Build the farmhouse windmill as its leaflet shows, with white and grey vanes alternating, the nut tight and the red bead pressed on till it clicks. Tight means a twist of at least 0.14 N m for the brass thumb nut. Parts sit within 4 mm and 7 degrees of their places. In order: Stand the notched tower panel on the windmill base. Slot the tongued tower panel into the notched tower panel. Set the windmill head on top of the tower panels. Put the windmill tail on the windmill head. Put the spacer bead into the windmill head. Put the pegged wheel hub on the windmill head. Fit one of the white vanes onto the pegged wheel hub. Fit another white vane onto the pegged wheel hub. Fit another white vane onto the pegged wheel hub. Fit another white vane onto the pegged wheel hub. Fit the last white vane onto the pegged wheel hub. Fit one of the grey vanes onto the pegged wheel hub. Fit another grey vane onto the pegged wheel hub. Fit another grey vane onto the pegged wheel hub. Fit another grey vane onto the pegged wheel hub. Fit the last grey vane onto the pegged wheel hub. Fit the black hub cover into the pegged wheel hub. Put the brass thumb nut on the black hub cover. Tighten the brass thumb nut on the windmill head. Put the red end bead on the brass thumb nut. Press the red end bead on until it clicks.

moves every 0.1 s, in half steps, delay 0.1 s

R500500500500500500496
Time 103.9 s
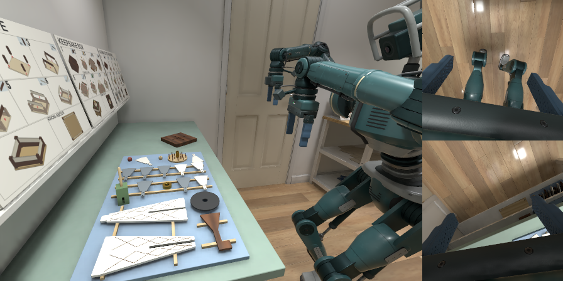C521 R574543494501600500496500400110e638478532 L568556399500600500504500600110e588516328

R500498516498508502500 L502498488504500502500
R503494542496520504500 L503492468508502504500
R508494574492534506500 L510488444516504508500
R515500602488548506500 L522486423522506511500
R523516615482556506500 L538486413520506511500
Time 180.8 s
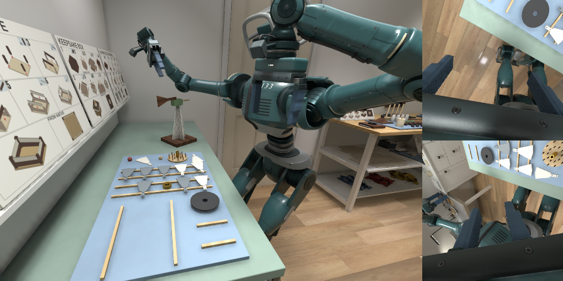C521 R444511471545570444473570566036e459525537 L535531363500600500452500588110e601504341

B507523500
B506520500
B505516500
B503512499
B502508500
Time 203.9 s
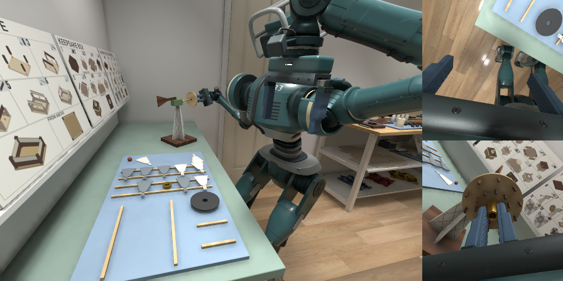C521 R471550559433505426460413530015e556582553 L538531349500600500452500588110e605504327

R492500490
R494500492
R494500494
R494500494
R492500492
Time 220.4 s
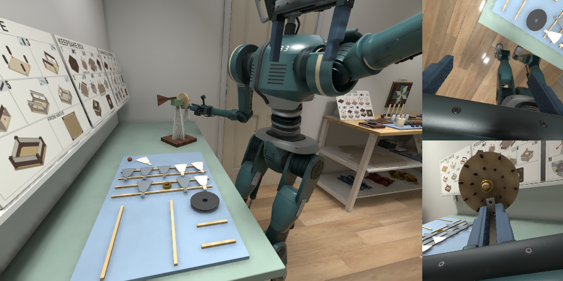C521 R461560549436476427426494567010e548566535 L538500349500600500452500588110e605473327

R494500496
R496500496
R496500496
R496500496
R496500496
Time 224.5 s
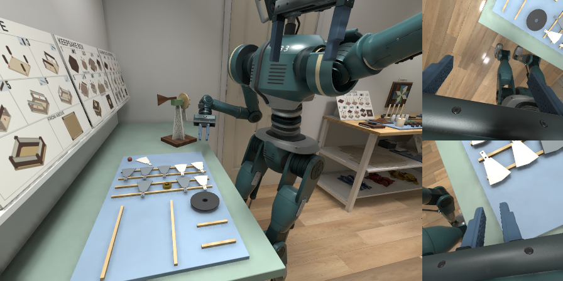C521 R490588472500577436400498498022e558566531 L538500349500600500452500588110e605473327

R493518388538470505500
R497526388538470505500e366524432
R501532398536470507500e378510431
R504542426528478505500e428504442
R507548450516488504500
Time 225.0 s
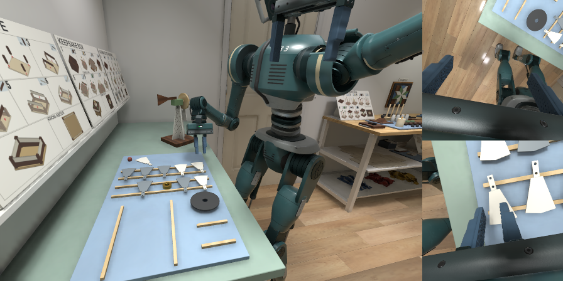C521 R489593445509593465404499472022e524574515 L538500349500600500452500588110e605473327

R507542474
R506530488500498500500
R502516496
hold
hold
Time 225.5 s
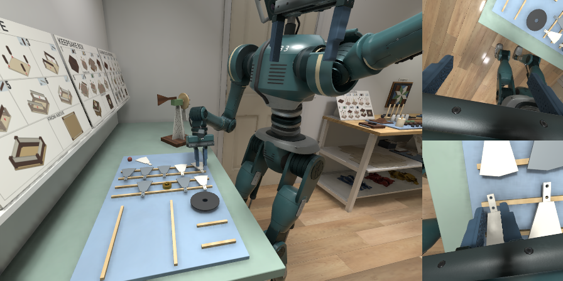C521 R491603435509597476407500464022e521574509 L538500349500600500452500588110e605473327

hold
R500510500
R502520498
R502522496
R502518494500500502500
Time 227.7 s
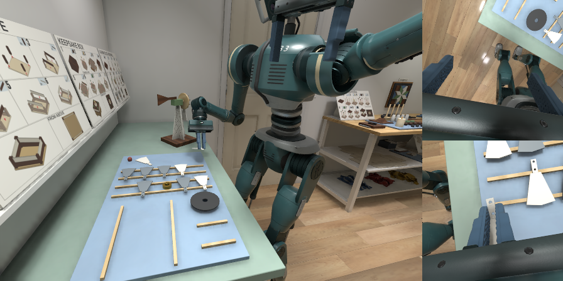C521 R490589456510582443404492472010e538568533 L538500349500600500452500588110e605473327

R507460612464506509500
R507464614468506513500e597452523
R505468616470506515500e582460506
R505472616470504517500e562468498
R505472620472504519500e546476499
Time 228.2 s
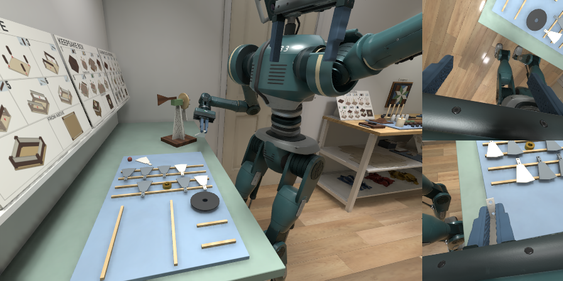C521 R491579485501561420404477481010e563555545 L538500349500600500452500588110e605473327

R503472620475506521500e530484499
R499474620477506525500e514490502
R495474620479506529500e498496504
R491474620479506533500
R485474620481508537500
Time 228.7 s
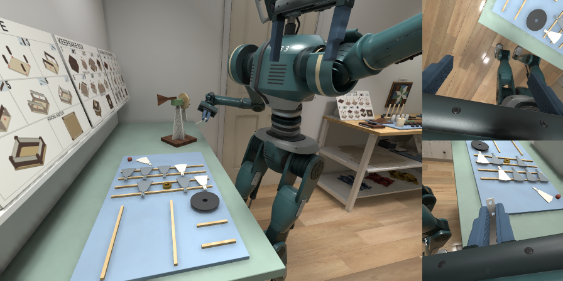C521 R491571517487540409411455493010e570551545 L538500349500600500452500588110e605473327

R479472619483508540500e465494531
R467470615485510546500e455488539
R453468613489512552500e439492538
R435464602492516558500e429492536
R418462586494518562500e417498530
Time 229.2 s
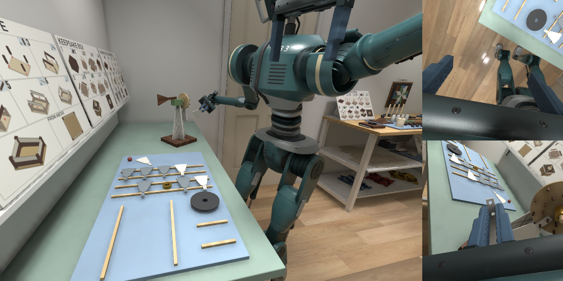C521 R483563548469516406436424508010e559550553 L538500349500600500452500588110e605473327

R408462561498518562500
R403462537502518556500
R424476502501512534500
R449492477
R469500471500502502500
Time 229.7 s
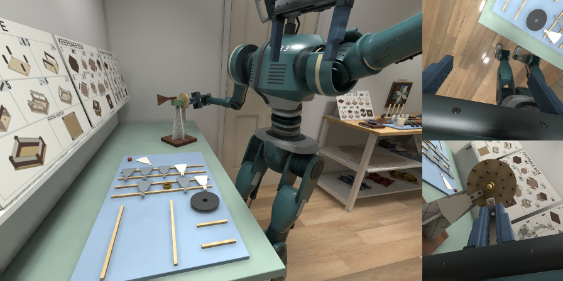C521 R460554560454494411480403516010e538551556 L538500349500600500452500588110e605473327

R479500479
R488500490
hold
hold
hold
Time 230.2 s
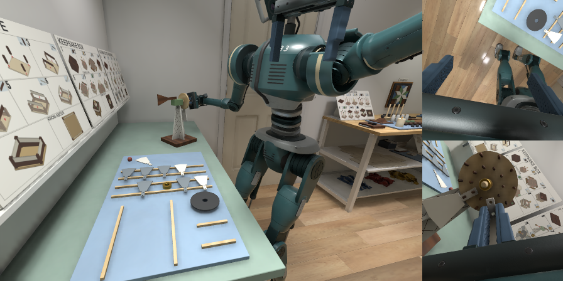C521 R456554556453494412482403517010e536553554 L538500349500600500452500588110e605473327

R500502496498500500500
R498502494496500498500
R494502492494500498500
R492502492494500498500
R494502494
R496500496
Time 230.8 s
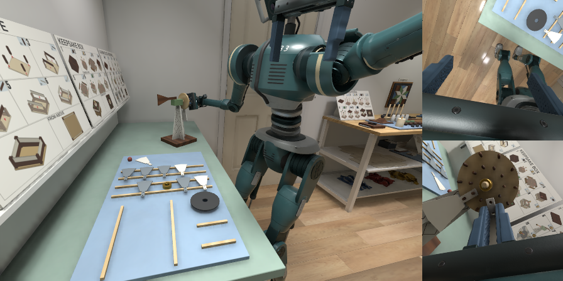C521 R454554554453491412480404520010e536554553 L538500349500600500452500588110e605473327

R496500496
R496500494
R496500494
R496500496
hold
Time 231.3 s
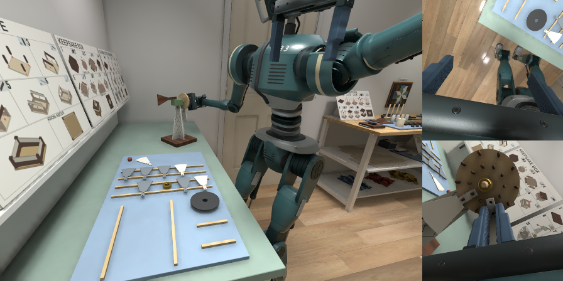C521 R453554553453491412480404521010e536555552 L538500349500600500452500588110e605473327

R498500498
hold
hold
hold
R498500498
R496500496
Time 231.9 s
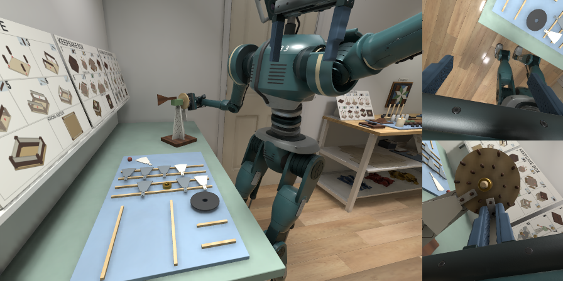C521 R453554553453491412480404521010e535555552 L538500349500600500452500588110e605473327

R494500492
R494502492498500498500
R496506492486500486500
R500512494473500473500
R504514494467500465500
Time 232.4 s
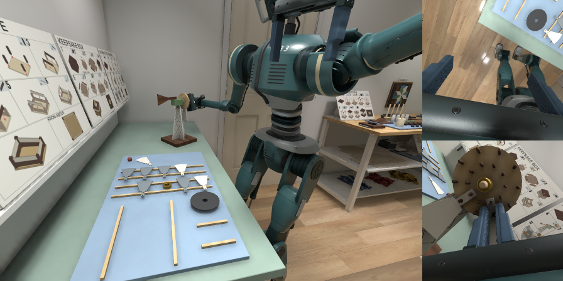C521 R452555551453489412476406524010e535556551 L538500349500600500452500588110e605473327

R506514496465498463500
R508514494465498463500
R508512492467498465500e526504495
R508510494473500471500
R506506496479500479500
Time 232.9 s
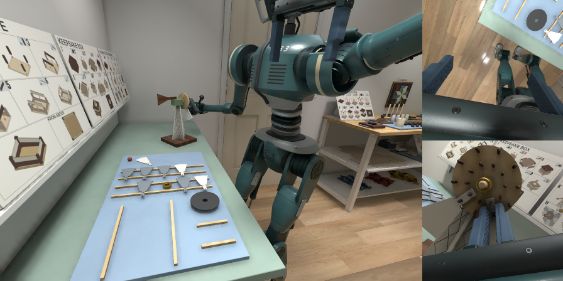C521 R453558549448480417448431550010e540558549 L538500349500600500452500588110e605473327

R504504498490500488500
R500502500496500496510
R500500500500500500507
hold
hold
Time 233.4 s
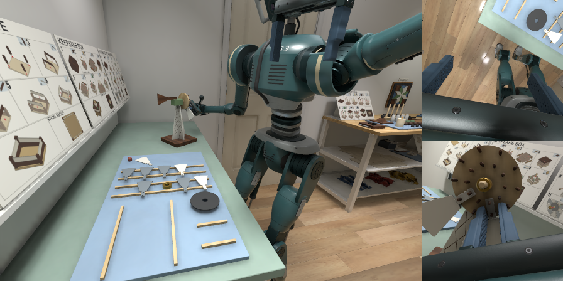C521 R454559548446477419441442556017e542558548 L538500349500600500452500588110e605473327

R500500502
R506500508
R514500516500500500505
R525502523
R535508523500496496500
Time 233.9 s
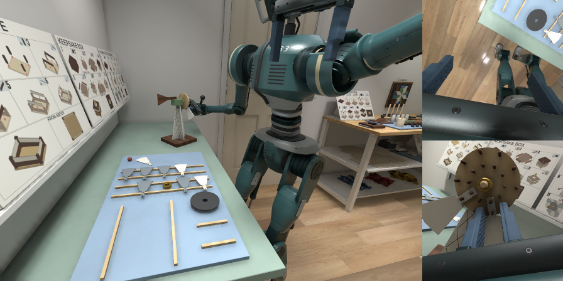C521 R456559551446477419441442556022e543558549 L538500349500600500452500588110e605473327

R556538500496488484500
R575566472493478470500
R587578450493472462500
R586574438493468460500
R584566426493466460500
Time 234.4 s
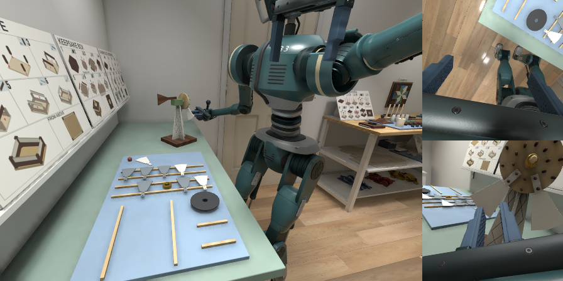C521 R474573546455485412421460547022e551556549 L538500349500600500452500588110e605473327

R580558414493462460500
R578550406495460462500e532490497
R571540400497458464500
R567530392499456466500
R561520388501454468500
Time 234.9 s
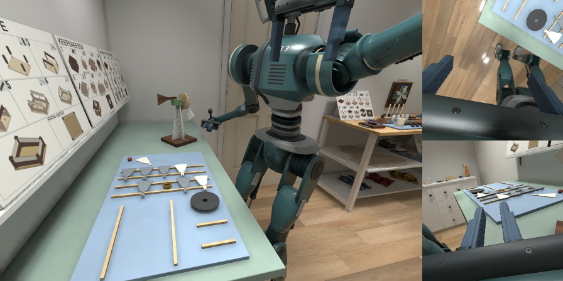C521 R495586522485492401401494515022e561554547 L538500349500600500452500588110e605473327

R555510386505454472500
R549504385509452476500
R545498381513452480500
R539492383516454484500
R533488381520454487500
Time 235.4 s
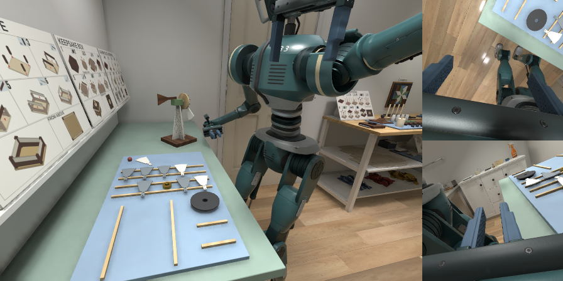C521 R509588494522497403404516478022e562554547 L538500349500600500452500588110e605473327

R527486383524454491500
R521484385530456497500e430530492
R515484388534460503500e417536480
R507486386540462511500e399540467
R501490384545466519500e383542447
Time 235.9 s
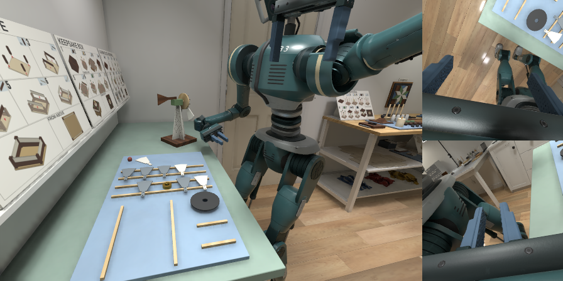C521 R517585464559515421421532447022e546560545 L538500349500600500452500588110e605473327

R489496386549474527500e374540423
R479504389553480533500e373536399
R465512393553490541500e381524383
R453518399549500547500e399510377
R443524403545510553500
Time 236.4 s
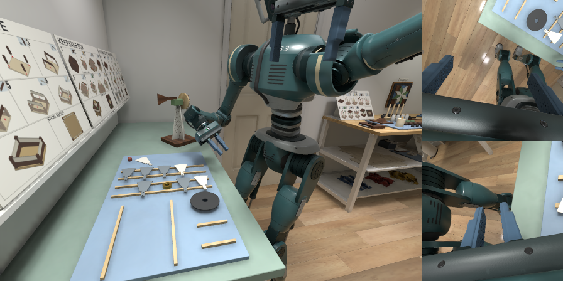C521 R513586431562565456424537447022e515570522 L538500349500600500452500588110e605473327

R438530412539518555500
R432534418532526557500
R432536426523530555500
R448542443513524542500
R469546461507516526500
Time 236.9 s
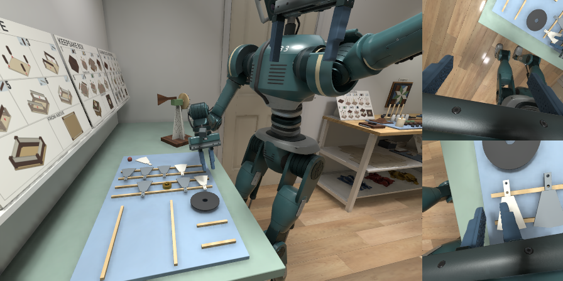C521 R497595409516595474404508471022e501568495 L538500349500600500452500588110e605473327

R485542476502508514500
R496530488
R500518496
hold
hold
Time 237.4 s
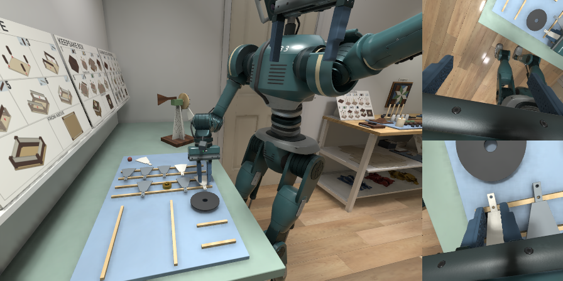C521 R495603405506597475403500476022e502569490 L538500349500600500452500588110e605473327

hold
R500508498
R502518494
R502522494502500500500
R502520496
R500512496
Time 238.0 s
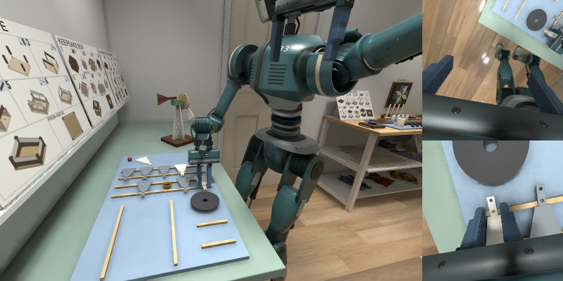C521 R495607404506597476403500476022e503569490 L538500349500600500452500588110e605473327

R500504498500500500478
hold
hold
hold
R500500502
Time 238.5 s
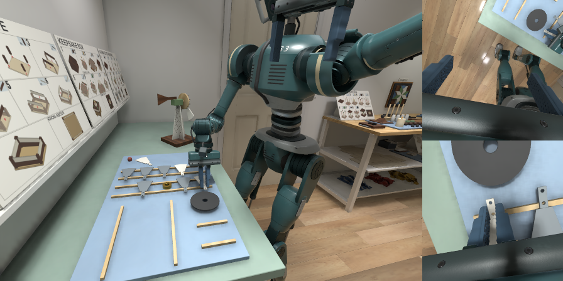C521 R495608404506597476403500476011e503569489 L538500349500600500452500588110e605473327

R500490502
R502474504498500498500e490496504
R512450516488492482500e489496524
R525434531477484465500e495500548
R533430545465478455500
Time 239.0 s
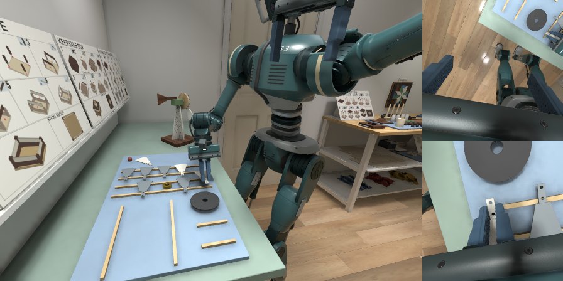C521 R497600406515594470404507472011e502569491 L538500349500600500452500588110e605473327

R535430551455478455500
R534434557447480457500
R530440563441484462500
R524452573435492470500
R516462584431502476500
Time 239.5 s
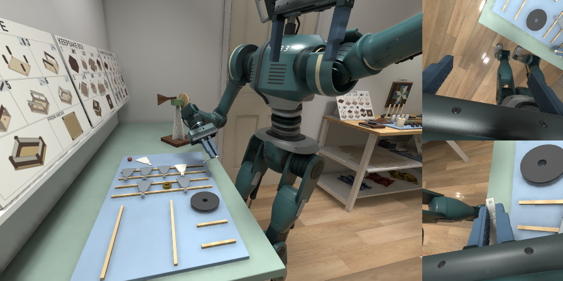C521 R505583421553560440417523449011e509570514 L538500349500600500452500588110e605473327

R511476596432512486500e623484605
R507488610436522494500e640474588
R505500616444530504500e646464568
R503510620450534509500e639458544
R501518620460536517500e625458523
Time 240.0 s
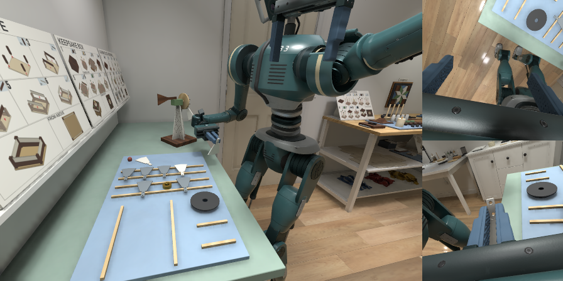C521 R507579449542514411410500457010e541565540 L538500349500600500452500588110e605473327

R501522622471538521500
R503522624479540525500
R503520626485540528500
R499516626491538534500
R497512630497538538500
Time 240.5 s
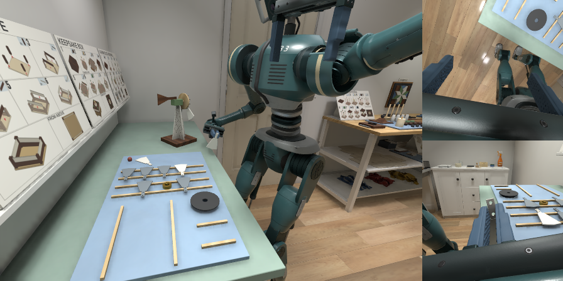C521 R507583481508498400404472493010e568554543 L538500349500600500452500588110e605473327

R493506630503536540500
R491502630509534542500
R483496628513530544500
R475488629517530548500
R467478625521526551500
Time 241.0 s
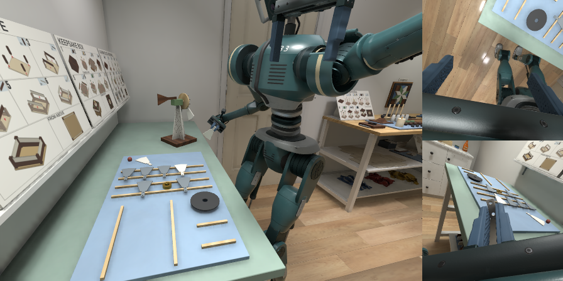C521 R504583512481500402421441515010e576549542 L538500349500600500452500588110e605473327

R459468619525522553500
R449460611525518553500
R439452606527516555500
R429442596530514557500
R424436584529510555500
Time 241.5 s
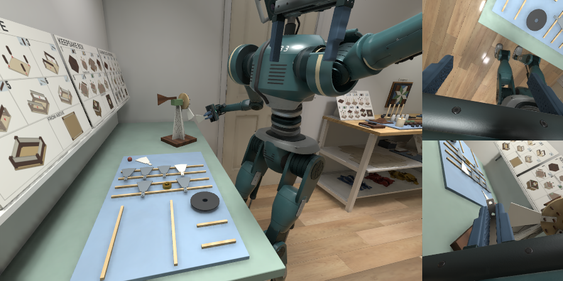C521 R489572545460506409467406508010e568549548 L538500349500600500452500588110e605473327

R418432570529506553500
R414426558527504553500
R409422544527502551500
R413426530523502547500
R430450502515500530500
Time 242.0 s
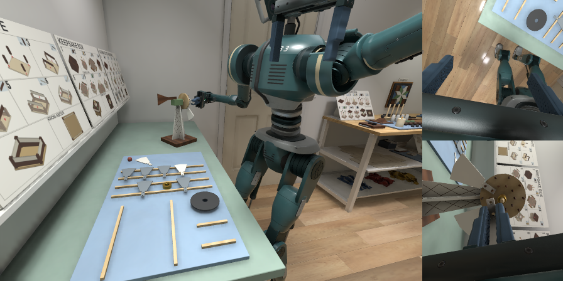C521 R466553561454507411515403484010e548548557 L538500349500600500452500588110e605473327

R451480477506500512500e478500503
R469496471
R479500477
R490500488
hold
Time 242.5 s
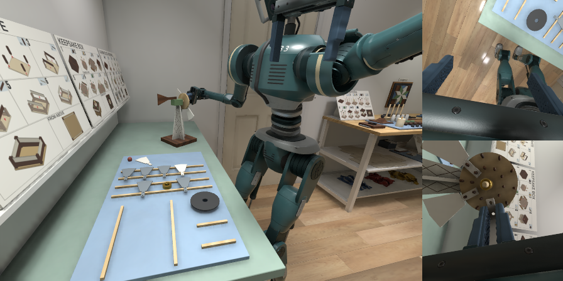C521 R456549556454507412525405480010e541548559 L538500349500600500452500588110e605473327

hold
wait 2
R498502498498502500500
R496502496496502498500
R494502494494500498500
R492502492494500498500
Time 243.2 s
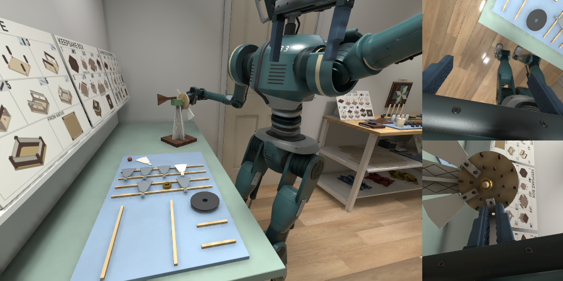C521 R456549555453506412524405481010e541549558 L538500349500600500452500588110e605473327

R494502494
R496500494
R496500496
R496500496
R496500496
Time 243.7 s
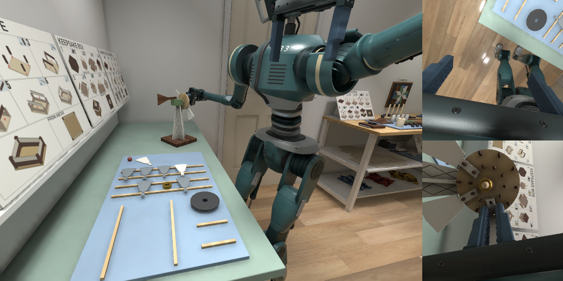C521 R454549554453504412523404483010e540550557 L538500349500600500452500588110e605473327

R496500496
hold
R498500498
hold
hold
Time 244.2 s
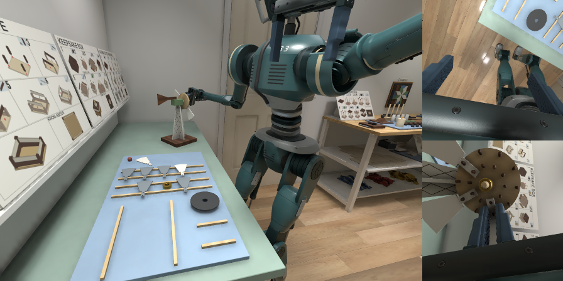C521 R453549553453504412523404483010e540550557 L538500349500600500452500588110e605473327

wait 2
R498500498
R496500496
R494500492
R492500492498500498500
R494506494488500486500
